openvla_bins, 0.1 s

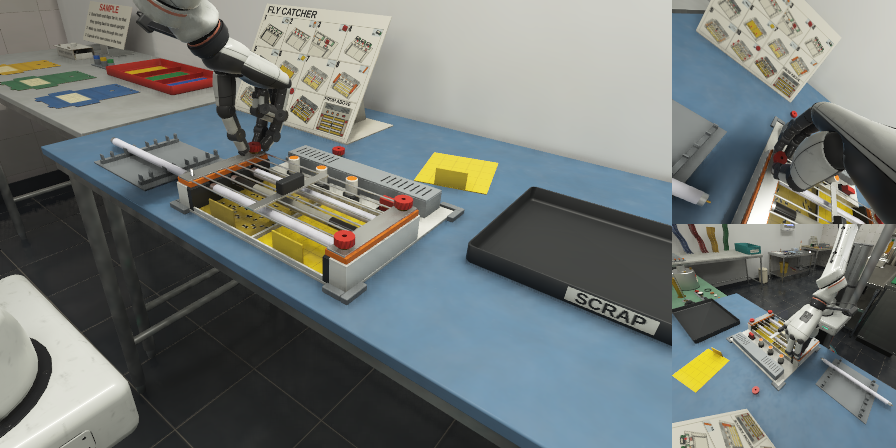R -155 -152 844, -1 87 49, 68 -35 65, 19, tips 22 47 176, 33 87 178, 9 86 177, -14 61 79, -31 60 72. Base. Camera 380, 1 -86 -50

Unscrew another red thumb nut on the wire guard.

128 128 128 128 118 123 7 128 128 128 128 128 128 128 128 128 128 128 128 128 128 128 128 128 128
